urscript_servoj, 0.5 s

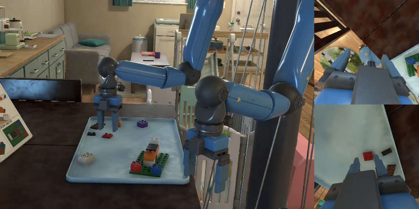R joints 18 7 96 1 -103 -52, 458 -338 47, 0 1 -100, 56 -83 -1, 45. L joints 0 17 91 0 -109 0, 536 217 100, 0 0 -100, 0 -100 0, 94. Torso joints 843. Base. Camera 1182 784 547, -62 -73 -29, -77 64 4
servoj([0.3171, 0.1185, 1.6756, 0.0110, -1.7964, -0.9081]) # right
rq_move(134) # right
servoj([0.0045, 0.3025, 1.5946, 0.0013, -1.8981, -0.0035]) # left
rq_move(0) # left
set_torso([0.843])
set_base([0.000, 0.000, 0.0000])

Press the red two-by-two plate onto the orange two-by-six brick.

servoj([0.3234, 0.1190, 1.6427, 0.0010, -1.7607, -0.9153]) # right
set_base([0.000, 0.000, 0.0002])
